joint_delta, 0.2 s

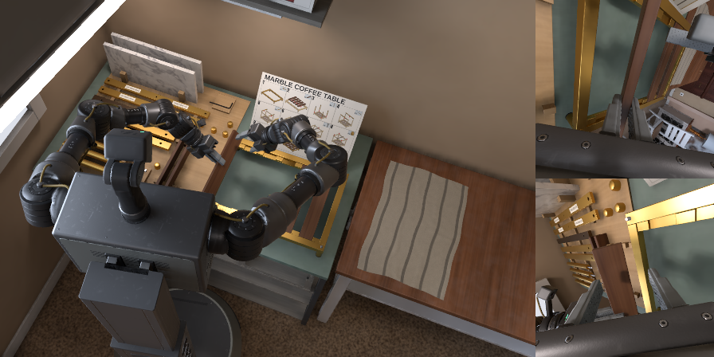R joints 74 38 -101 77 -35 19 -36, 607 -179 189, 13 65 -75, -15 -73 -66, 66. L joints 70 7 -100 69 -38 17 -40, 520 -98 173, -15 -69 -71, -14 -69 71, 11. Torso joints 870. Base. Camera -461 -336 1849, 49 3 -87, 16 -99 5

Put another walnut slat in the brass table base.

R486495518500521510505500 L500500501501500499501489 B500500500
